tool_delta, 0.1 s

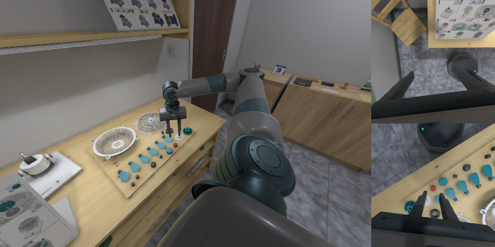R -61 495 496, 1 100 0, -99 1 -16, 41. L -569 222 -340, 0 100 0, 56 0 83, 128. Base. Head -56 40. Camera 607, 0 64 77, 100 0 0

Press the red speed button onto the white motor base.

R500501535499500518500 L500500500500500500500 B500500500
